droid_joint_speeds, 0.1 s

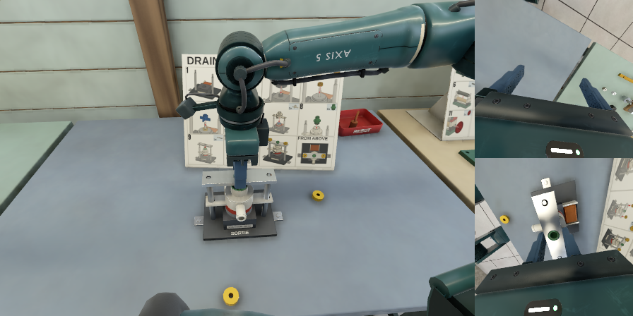R joints 111 35 -105 111 -74 81 -5, 405 -110 949, 0 0 -100, 98 -21 0, 33. L joints 105 71 -86 108 101 -106 39, 401 348 1014, 0 0 -100, 0 100 0, 110. Torso joints 330. Base. Head -16 42. Camera 110 -23 1265, 72 -20 -67, -27 -96 0

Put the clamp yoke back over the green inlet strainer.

[-0.07, 0.00, -0.04, 0.02, -0.08, -0.06, 0.02, 0.99, 0.00, 0.00, 0.00, 0.00, 0.00, 0.00, 0.00, 0.00, 0.000, 0.000, 0.000, 0.00, 0.00, 0.00]
